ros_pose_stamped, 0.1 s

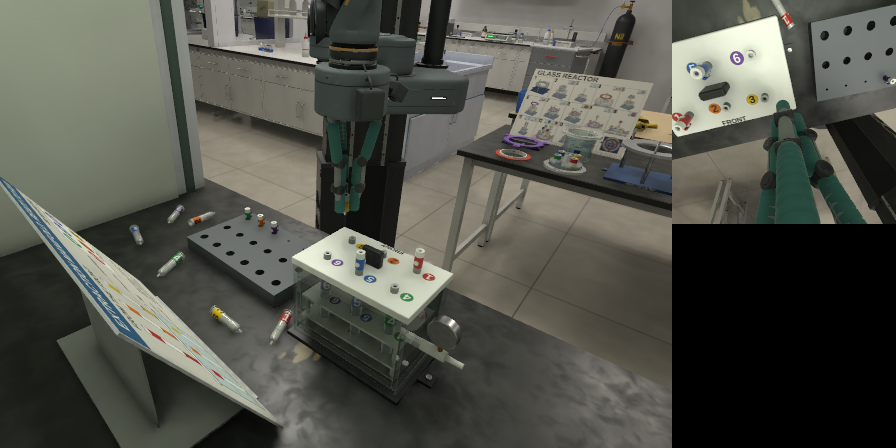R 503 -174 212, 0 1 -100, -34 -94 -1, 11. Camera 1062 -300 485, -86 17 -48, 17 98 5
pose: {position: {x: 0.5030, y: -0.1741, z: 0.2120}, orientation: {x: -0.985, y: 0.170, z: 0.002, w: 0.005}}
gripper: {position: 0.0113}

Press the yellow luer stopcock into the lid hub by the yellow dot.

pose: {position: {x: 0.5244, y: -0.1662, z: 0.2060}, orientation: {x: -0.986, y: 0.166, z: -0.002, w: 0.000}}
gripper: {position: 0.0005}
